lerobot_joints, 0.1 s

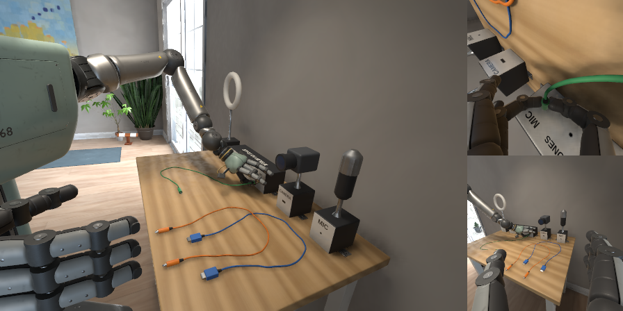R joints -15 36 47 139 -65 24 155, 421 -233 274, 56 82 -7, 83 -56 4, 126, tips 0 -75 145, 23 74 147, 0 74 147, -23 74 147. L joints -59 121 14 111 13 -21 73, 626 341 35, 78 -22 -59, -34 64 -69, 5, tips 0 12 128, 23 -78 145, 0 -10 130, -23 -78 145. Torso joints 656. Base. Camera 581 -414 426, -6 93 -35, 99 9 6
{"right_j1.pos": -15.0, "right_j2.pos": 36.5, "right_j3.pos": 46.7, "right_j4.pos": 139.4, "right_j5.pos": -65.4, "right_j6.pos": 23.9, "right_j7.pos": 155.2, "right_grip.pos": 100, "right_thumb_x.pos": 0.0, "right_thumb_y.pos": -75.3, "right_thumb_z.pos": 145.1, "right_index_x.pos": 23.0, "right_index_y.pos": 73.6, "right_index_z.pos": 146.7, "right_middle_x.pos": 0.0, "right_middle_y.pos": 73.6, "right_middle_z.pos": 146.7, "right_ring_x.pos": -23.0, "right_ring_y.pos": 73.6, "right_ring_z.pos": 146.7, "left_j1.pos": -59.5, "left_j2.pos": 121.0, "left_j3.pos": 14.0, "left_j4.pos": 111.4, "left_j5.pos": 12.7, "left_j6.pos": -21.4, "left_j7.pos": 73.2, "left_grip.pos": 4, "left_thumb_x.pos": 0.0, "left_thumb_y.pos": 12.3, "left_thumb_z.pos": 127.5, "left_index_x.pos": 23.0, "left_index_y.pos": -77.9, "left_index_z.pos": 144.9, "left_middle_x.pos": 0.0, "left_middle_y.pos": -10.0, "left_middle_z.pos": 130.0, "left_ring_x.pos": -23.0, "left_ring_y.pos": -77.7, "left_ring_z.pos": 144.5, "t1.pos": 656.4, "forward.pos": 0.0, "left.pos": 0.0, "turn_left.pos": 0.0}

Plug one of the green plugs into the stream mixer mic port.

{"right_j1.pos": -15.0, "right_j2.pos": 36.5, "right_j3.pos": 46.6, "right_j4.pos": 139.4, "right_j5.pos": -65.4, "right_j6.pos": 23.8, "right_j7.pos": 155.1, "right_grip.pos": 100, "right_thumb_x.pos": 0.0, "right_thumb_y.pos": -75.3, "right_thumb_z.pos": 145.1, "right_index_x.pos": 23.0, "right_index_y.pos": 73.6, "right_index_z.pos": 146.8, "right_middle_x.pos": 0.0, "right_middle_y.pos": 73.6, "right_middle_z.pos": 146.8, "right_ring_x.pos": -23.0, "right_ring_y.pos": 73.6, "right_ring_z.pos": 146.8, "left_j1.pos": -59.3, "left_j2.pos": 120.8, "left_j3.pos": 13.9, "left_j4.pos": 111.5, "left_j5.pos": 12.8, "left_j6.pos": -21.4, "left_j7.pos": 73.0, "left_grip.pos": 0, "left_thumb_x.pos": 0.0, "left_thumb_y.pos": 12.3, "left_thumb_z.pos": 126.5, "left_index_x.pos": 23.0, "left_index_y.pos": -78.0, "left_index_z.pos": 144.8, "left_middle_x.pos": 0.0, "left_middle_y.pos": -9.0, "left_middle_z.pos": 130.0, "left_ring_x.pos": -23.0, "left_ring_y.pos": -77.8, "left_ring_z.pos": 144.4, "t1.pos": 656.5, "forward.pos": 0.0, "left.pos": 0.0, "turn_left.pos": 0.0}
